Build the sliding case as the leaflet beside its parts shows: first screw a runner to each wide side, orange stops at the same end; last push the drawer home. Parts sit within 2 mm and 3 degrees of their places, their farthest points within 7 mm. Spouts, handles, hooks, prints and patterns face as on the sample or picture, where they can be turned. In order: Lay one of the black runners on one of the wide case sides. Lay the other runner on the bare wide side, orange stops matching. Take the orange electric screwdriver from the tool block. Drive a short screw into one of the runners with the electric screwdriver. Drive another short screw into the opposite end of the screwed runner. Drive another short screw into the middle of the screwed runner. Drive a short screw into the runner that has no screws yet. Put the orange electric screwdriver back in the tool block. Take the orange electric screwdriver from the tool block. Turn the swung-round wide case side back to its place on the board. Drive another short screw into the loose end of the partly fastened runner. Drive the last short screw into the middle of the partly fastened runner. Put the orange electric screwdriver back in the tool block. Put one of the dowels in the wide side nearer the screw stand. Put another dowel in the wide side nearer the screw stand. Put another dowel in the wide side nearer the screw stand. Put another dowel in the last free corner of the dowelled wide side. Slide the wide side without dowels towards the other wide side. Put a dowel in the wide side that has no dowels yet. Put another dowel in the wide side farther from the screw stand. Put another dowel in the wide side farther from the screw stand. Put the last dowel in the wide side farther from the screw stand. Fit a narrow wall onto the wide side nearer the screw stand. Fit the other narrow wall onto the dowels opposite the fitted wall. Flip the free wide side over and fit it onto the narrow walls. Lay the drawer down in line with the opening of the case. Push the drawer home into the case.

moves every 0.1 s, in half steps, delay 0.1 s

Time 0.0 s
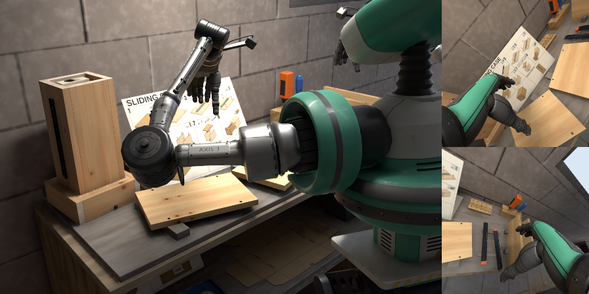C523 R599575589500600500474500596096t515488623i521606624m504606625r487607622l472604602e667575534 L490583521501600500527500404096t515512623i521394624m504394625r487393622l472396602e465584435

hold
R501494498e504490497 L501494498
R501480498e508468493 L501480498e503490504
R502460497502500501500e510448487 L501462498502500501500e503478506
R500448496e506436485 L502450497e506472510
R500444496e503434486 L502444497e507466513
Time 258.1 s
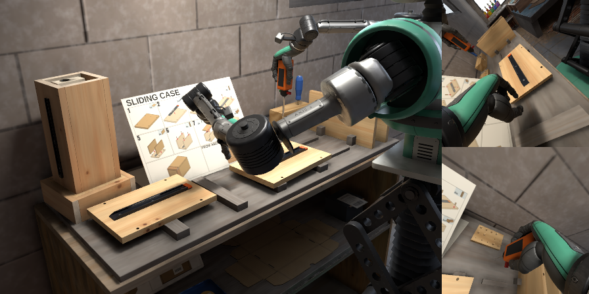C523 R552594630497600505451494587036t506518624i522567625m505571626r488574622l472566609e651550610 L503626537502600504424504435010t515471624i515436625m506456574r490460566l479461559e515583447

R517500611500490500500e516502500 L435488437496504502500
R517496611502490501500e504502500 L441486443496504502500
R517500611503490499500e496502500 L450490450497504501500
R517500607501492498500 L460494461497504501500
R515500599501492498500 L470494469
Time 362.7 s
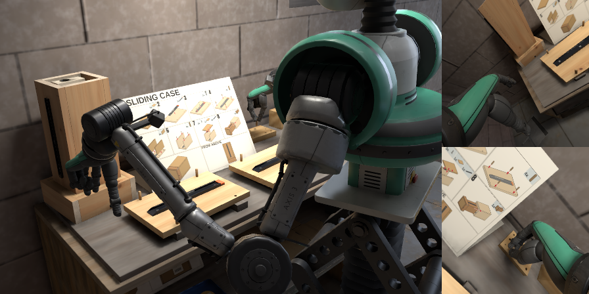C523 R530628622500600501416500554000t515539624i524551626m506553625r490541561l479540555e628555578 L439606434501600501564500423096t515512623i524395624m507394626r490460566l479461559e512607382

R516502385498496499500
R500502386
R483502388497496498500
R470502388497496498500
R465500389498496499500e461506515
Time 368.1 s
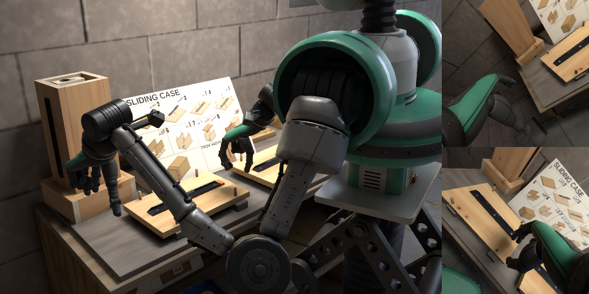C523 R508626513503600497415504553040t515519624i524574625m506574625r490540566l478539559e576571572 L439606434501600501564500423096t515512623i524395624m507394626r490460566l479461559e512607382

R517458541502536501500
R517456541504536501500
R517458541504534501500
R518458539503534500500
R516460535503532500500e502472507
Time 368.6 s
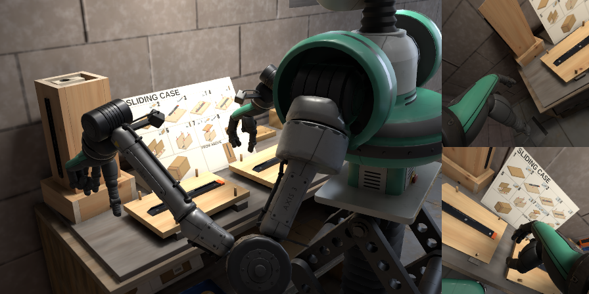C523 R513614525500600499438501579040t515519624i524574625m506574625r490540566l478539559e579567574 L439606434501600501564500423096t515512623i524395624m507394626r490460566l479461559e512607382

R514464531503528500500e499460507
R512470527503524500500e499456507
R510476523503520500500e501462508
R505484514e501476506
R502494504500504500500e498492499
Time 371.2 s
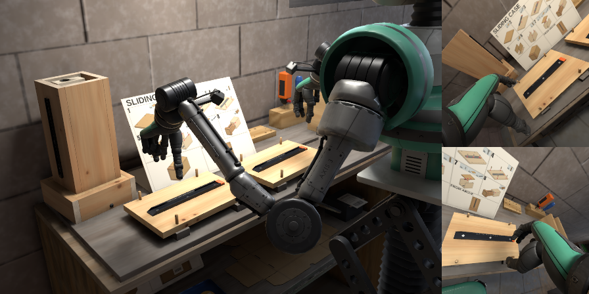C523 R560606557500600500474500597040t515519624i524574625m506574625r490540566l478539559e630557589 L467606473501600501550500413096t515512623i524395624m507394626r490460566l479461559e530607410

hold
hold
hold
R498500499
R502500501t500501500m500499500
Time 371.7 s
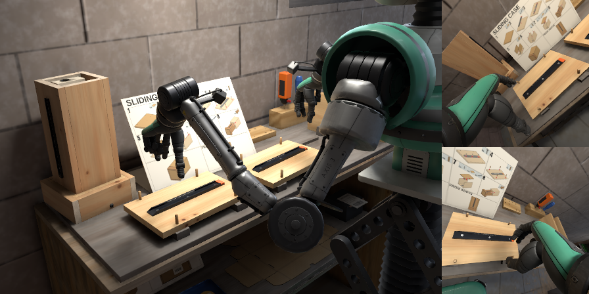C523 R561605557500600500475500597040t515519624i524574625m506574625r490540566l478539559e631557590 L468606474501600501550500413096t515512623i524395624m507394626r490460566l479461559e530607410

R510500515500506500500t500505500i500496500m500495500e513490505
R523500534500514500500e530476507
R535500557500524500500t500504500i500496500m500495500e551462511
R547500574500530500500t501500500i500499500m500499500e564468507
R554502587500534500500t500503500i500499500m500498500r500500499l501500499e577482504
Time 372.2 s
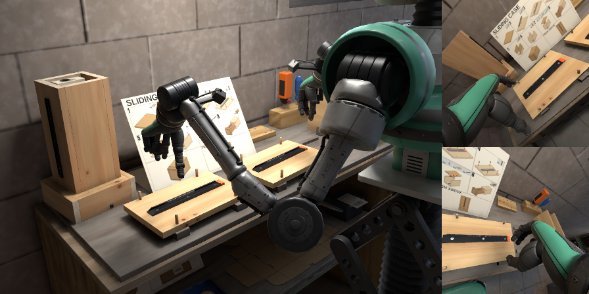C523 R564606564500600500484500599032t515524624i524571625m506569625r490540566l478539559e636552591 L468606474501600501550500413096t515512623i524395624m507394626r490460566l479461559e530607410

R557500593500538500500t500502500i500498500m500499500r500500501l501500500e577494500
R559502594500540500500i500499500m500498500r500500499e570498496
R559502594501538498500t500499500i500501500m499500500r500500501l500500501
R557500593501538498500t500501500i499500500m500499500
R557500593501538498500t500505499i500498500m500498499r500500498l500501499
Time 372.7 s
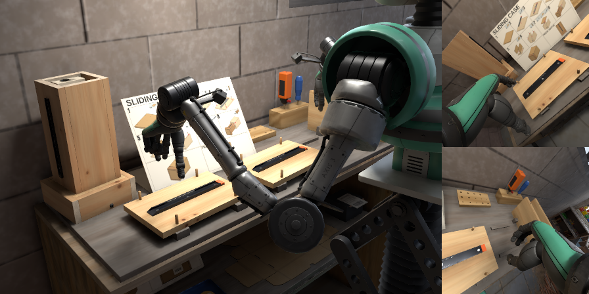C523 R578606585499600500514500599028t515525624i524569625m506567625r490540566l479539559e655550590 L468606474501600501550500413096t515512623i524395624m507394626r490460566l479461559e530607410

R557500593500538500500r500500497l501500497
R559502594502538501500t500499500i500499500m500501500r500500499l501500500
R559502594503538499500t500497501r500500502l500500501e530496491
R557502593501538498500l500500502e522494493
R554500590500538500500
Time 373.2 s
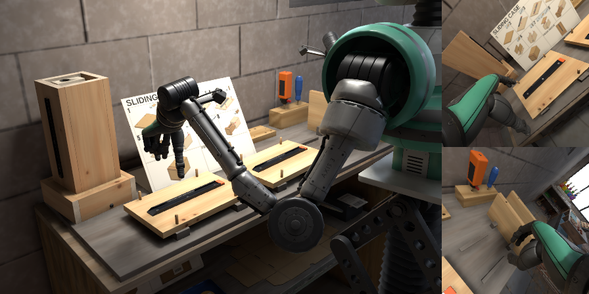C523 R595607612500600500549500587025t515527624i523568625m506567625r490540565l479539559e667551588 L468606474501600501550500413096t515512623i524395624m507394626r490460566l479461559e530607410

R553502584500536500500
R546500576503530499500
R539504563503526499500
R528510546501518498500
R516516529500512500500
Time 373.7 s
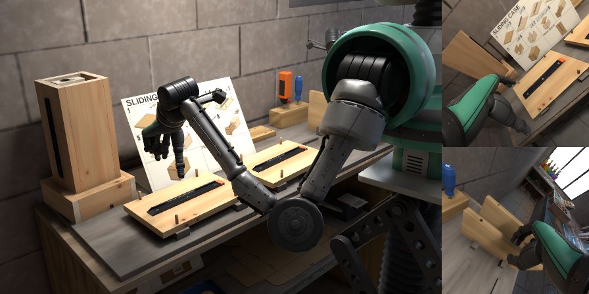C523 R608607633500600500573500569027t515526624i523568625m506568625r490540566l479539560e669551587 L468606474501600501550500413096t515512623i524395624m507394626r490460566l479461559e530607410

R509514514
hold
hold
R500500500
hold
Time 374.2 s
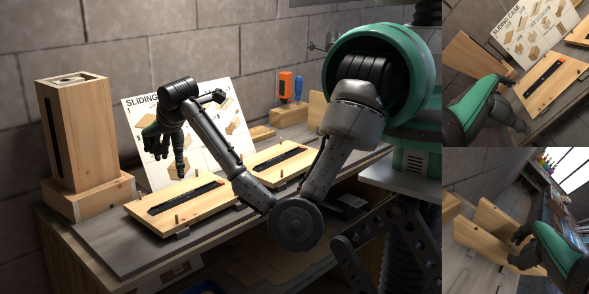C523 R611610637500600500576500565027t515526624i523568625m506568625r490540566l479539560e669552587 L468606474501600501550500413096t515512623i524395624m507394626r490460566l479461559e530607410

R500512500
R500526500
R500538500501502498500
R500540500
R500536500
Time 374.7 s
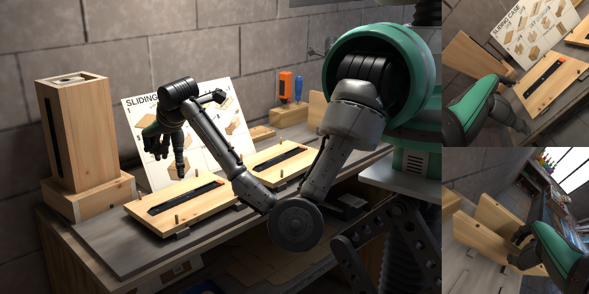C523 R610616637501600500577499564027t515526624i523568625m506568625r490540566l479539560e668553587 L468606474501600501550500413096t515512623i524395624m507394626r490460566l479461559e530607410

R500530500e495500502
R500520500
hold
hold
hold
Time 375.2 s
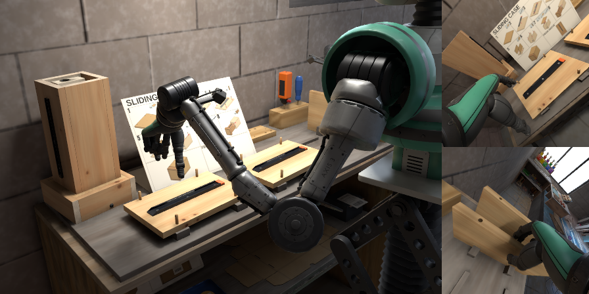C523 R611621638501600501577499564027t515526624i523568625m506568625r490540566l479539560e667554588 L468606474501600501550500413096t515512623i524395624m507394626r490460566l479461559e530606410

Rt500505500i500497500m500497500
Rt500506500i500496500m500496500
Rm500496500
Rt500505500i500496500m500496500
Rt500505500i500496500m500496500
Rt500505500i500496500m500496500
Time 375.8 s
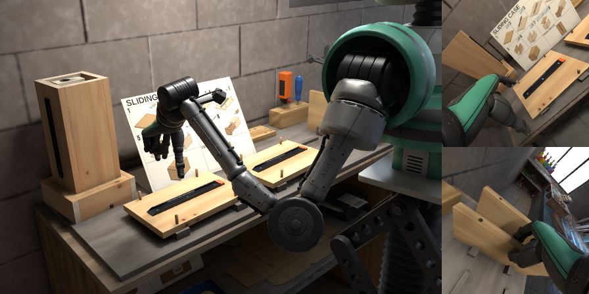C523 R610621638501600501577499564016t515532625i523563625m506563625r490540566l479539560e667554588 L468606474501600501550500413096t515512623i524395624m507394626r490460566l479461559e530606410

Rt500500499i500498500m500501500
Rt500507498m500498499r500500499l500500499
Rt501514495i499496498m500495497r500500497l500500498
Rt502519493i499493497m500492496l501500497
Rt502517494i499492497r500500497
Rm499492497r500500497l501501497
Rr500500497
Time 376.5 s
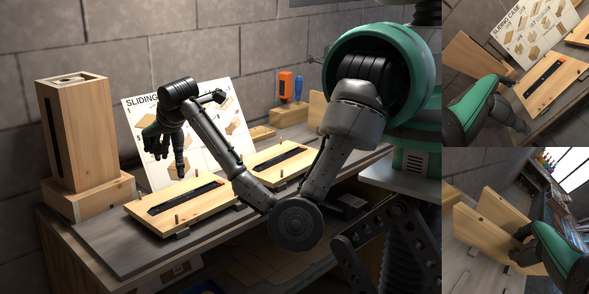C523 R611621638501600501577499564012t515535624i523562625m507562625r490540563l479539557e667554588 L468606474501600501550500413096t515512623i524395624m507394626r490460566l479461559e530606410

Rr500500497l500500498
Rr500500497l500500498
hold
R501494498r500501497l500501498
R500474500
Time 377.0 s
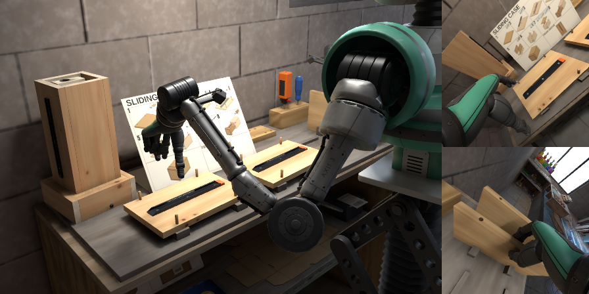C523 R611621638501600501577499564012t515535624i524562625m506562625r490540559l479540553e667554588 L468606474501600501550500413096t515512623i524395624m507394626r490460566l479461559e530606410

R498448499
R493422496502496501500r500501499l500501499
R488410489502492501500
R467422476500480500500
R447446463500470500500t501516495r499501499
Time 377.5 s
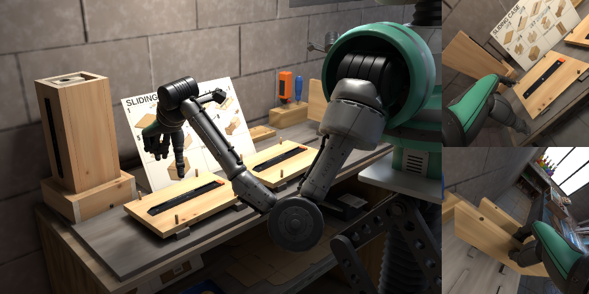C523 R610610637501600501576499565012t515535624i524562625m506562625r490541557l478541552e668551587 L468606474501600501550500413096t515512623i524395624m507394626r490460566l479461559e530606410

R437474457500464500500
R435490457500462500500e481492506
R436498455500462500500e481492506
R436496455500462500500
R437496456500462500500
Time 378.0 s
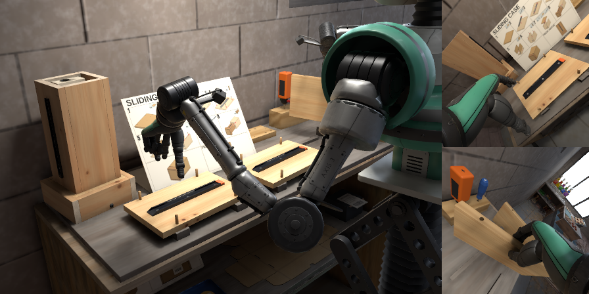C523 R594601626501600501551499586012t515535624i524562625m506562625r490542556l478542551e665549588 L468606474501600501550500413096t515512623i524395624m507394626r490460566l479461559e530607410

R437498456500462500500
R436498455500462500500
R435496457500462500500
R437496456500462500500e470494505
R437496456499462502500e469492504
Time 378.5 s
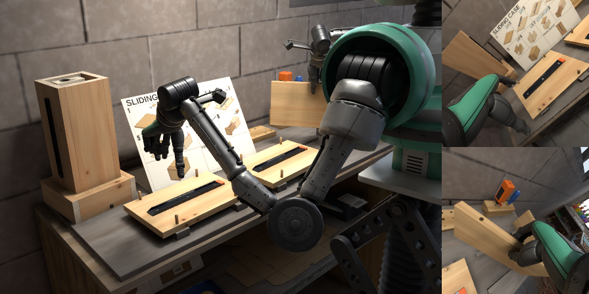C523 R577601615501600502519498598012t515535624i524562625m506562625r490542556l478542551e657549590 L468606474501600501550500413096t515512623i524395624m507394626r490460566l479461559e530607410

R437496456499462502500e469496504
R437498456500462500500e469500504
R437496456500464500500e467498503
R437494456500464500500e463496501
R437498456499462502500e462500500
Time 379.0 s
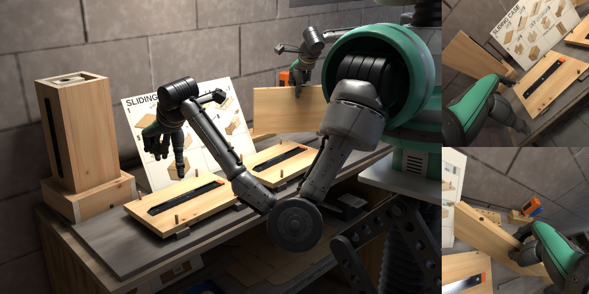C523 R560601604501600502485499599012t515535624i524562625m506562625r490542556l478542551e648548591 L468606474501600501550500413096t515512623i524395624m507394626r490460566l479461559e530607410

R437498456499462502500e466500500
R437498457500462500500e464496499
R437494457500462500500
R440496459499464502500
R446498460499468502500
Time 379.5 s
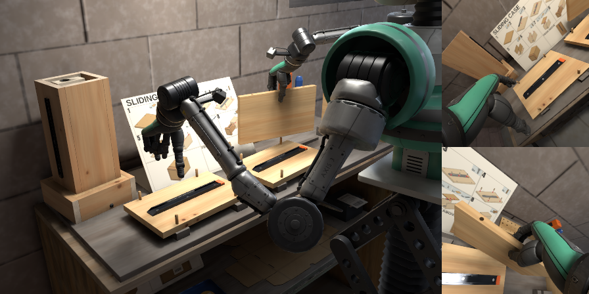C523 R545601594501600502455499589012t515535624i524562625m506562625r490542556l478542551e638547591 L468606474501600501550500413096t515512623i524395624m507394626r490460566l479461559e530606410

R454498467499472502500
R462500473502478501500
R474506482502484501500
R484512487500490500500
hold
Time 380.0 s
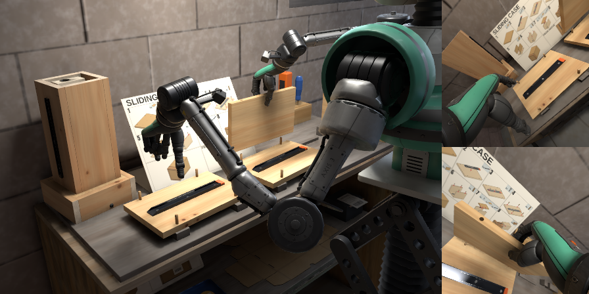C523 R532602585500600502433499575012t515535624i524562625m506562625r490542556l478542551e631549590 L468606474501600501550500413096t515512623i524395624m507394626r490460566l479461559e530607410

R499500497
R500496500499500502500
hold
hold
R503496499502498501500
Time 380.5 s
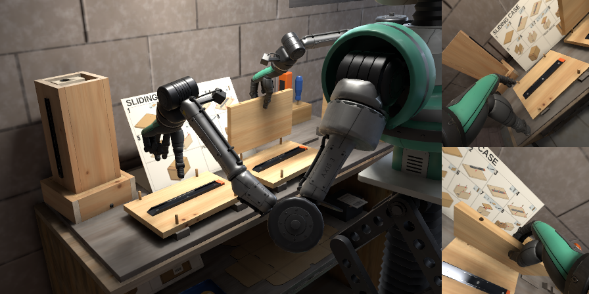C523 R531604584500600501432499573012t515535624i524562625m506562625r490542556l478542551e630550590 L468606474501600501550500413096t515512623i524395624m507394626r490460566l479461559e530607410

R503496499503498499500
R503498499
R501500498
R501502498
R501502498
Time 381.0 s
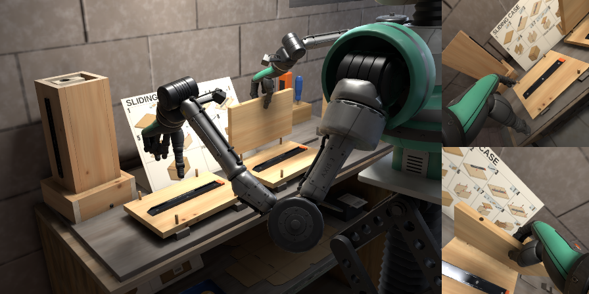C523 R531604584500600502431499573012t515535624i524562625m506562625r490542556l478542551e630550590 L468606474501600501550500413096t515512623i524395624m507394626r490460566l479461559e530607410

R501504498
R500504500e500496500
R500502500e500494500
hold
R503500499
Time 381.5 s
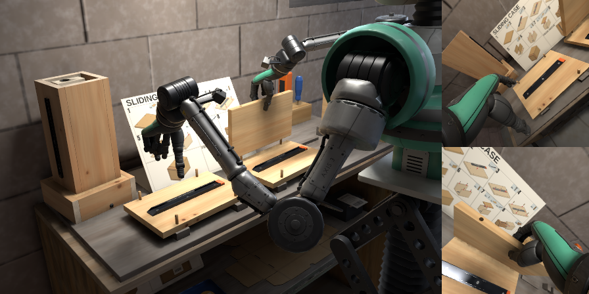C523 R531606584500600502431499572012t515535624i524562625m506562625r490542556l478542551e630549590 L468606474501600501550500413096t515512623i524395624m507394626r490460566l479461559e530606410

hold
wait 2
R500504500
R500512500
R500522500
R500528500
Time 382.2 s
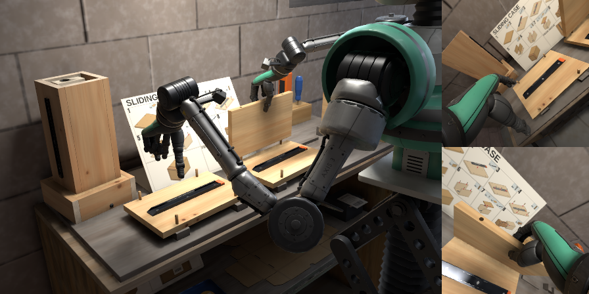C523 R531606584500600502431498572012t515535624i524562625m506562625r490542556l478542551e630550590 L468606474501600501550500413096t515512623i524395624m507394626r490460566l479461559e530606410

R502532501
R502534501
R502534501
R502532501
R503534499
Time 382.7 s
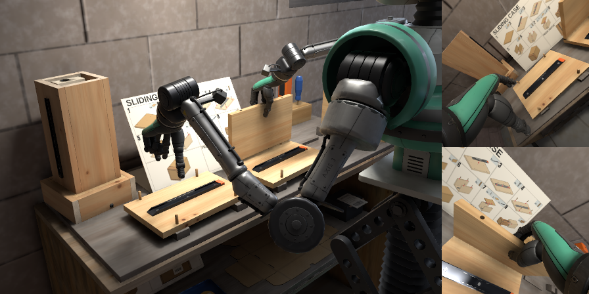C523 R531611584500600503431498572012t515534624i523561625m506561624r490542556l478542551e630552590 L468606474501600501550501413096t515512623i524395624m507394626r490460566l479461559e530606410

R503538499
R502538501
R502536501
R503536499
R503538499
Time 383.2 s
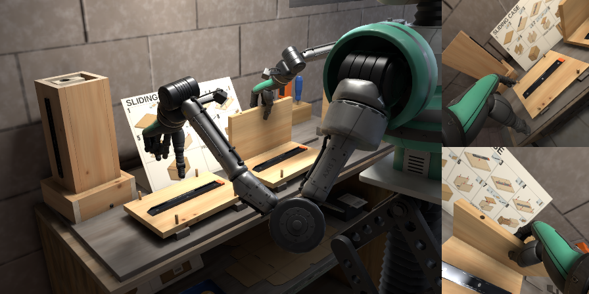C523 R531613584499600504431497572012t515534624i523561625m506561624r490543555l478542551e629554589 L468606473501600501550501413096t515512623i524395624m507394626r490460566l479461559e530606410

hold
R503538499
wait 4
R503530499t501509497i500497499m500497499
R503520499t500501500i500500501m500499500
R503514499t500499500i500501500m500501500
R501510498t500498500i500501500m500502500
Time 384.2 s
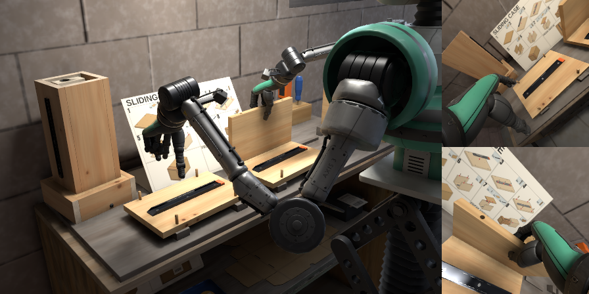C523 R531614584500600504431497572013t515533624i524561625m506561624r490543555l478542551e629554589 L468606473501600501550501413096t515512623i524395624m507394626r490460566l479461559e530607410

R504506497t500498500i500502500m500502500
R504502497t500498500i500503500m500503500
R503492499t500494500i500506500m500505500r500500503l501498502
R501480498t500495500r500499505l501497503
R500464500i500502501m500503501r500498508l501498505
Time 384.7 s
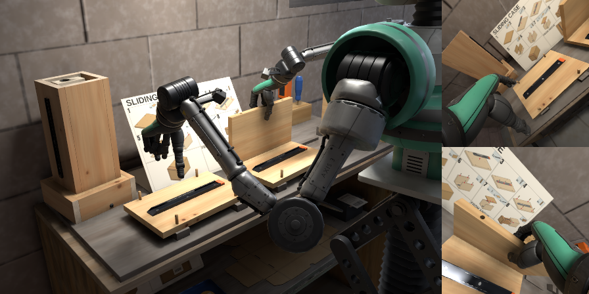C523 R531613584501600503431499572021t515529625i524565625m506565624r490542556l478541552e630554590 L468606474501600501550500413096t515512623i524395624m507394626r490460566l479461559e530606410

R502454501r500499505l500499504
R512444507500504500500r500501503
R523440517500512500500r500500502l500500502e520472504
R548460534500524500500l501500502e536478505
R569480550500534500500e549486506
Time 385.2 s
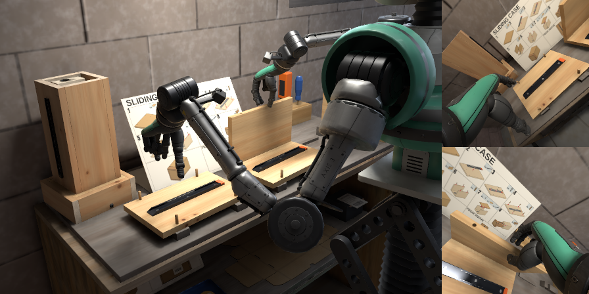C523 R533601585500600502434498575027t515525625i524567626m506568625r490542564l478539557e632549590 L468606474501600501550500413096t515512623i524395624m507394626r490460566l479461559e530606410

R581494556500538500500r500499501l501500501
R583500557500540500500
R581502556498540499500
R578500557498540499500
R578500557500538500500
